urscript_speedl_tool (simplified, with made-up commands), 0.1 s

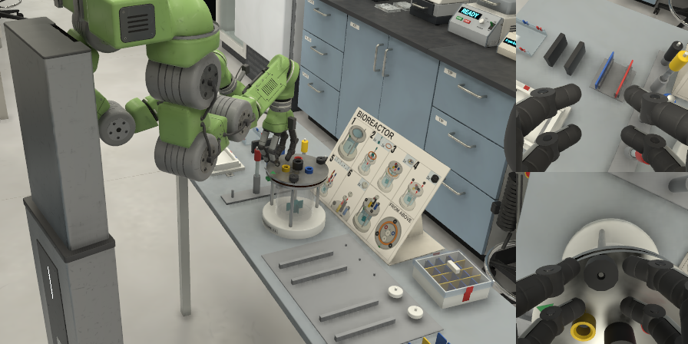R 83 843 1595, 0 100 -1, 66 0 75, 32, tips 18 -24 146, 18 24 147, -18 23 146, -18 -22 146. L 1 786 1769, 43 75 50, 76 0 -65, 32, tips 18 24 147, 18 -24 147, -18 -25 147, -18 24 147. Base. Camera 1033, 2 49 87, 100 -3 0

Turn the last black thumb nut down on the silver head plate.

right: speedl(in_tool([0.007, 0.030, 0.006, 0.00, -0.02, -2.05]), a=5)
right: rq_move(190)
right: set_thumb([0.000, 0.000, 0.000])
right: set_index([0.000, 0.000, 0.000])
right: set_middle([0.000, 0.000, 0.000])
right: set_ring([0.000, 0.000, 0.000])
left: speedl(in_tool([0.000, 0.000, 0.000, 0.00, 0.00, 0.00]), a=5)
left: rq_move(190)
left: set_thumb([0.000, 0.000, 0.000])
left: set_index([0.000, 0.000, 0.000])
left: set_middle([0.000, 0.000, 0.000])
left: set_ring([0.000, 0.000, 0.000])
set_base([0.000, 0.000, 0.00])
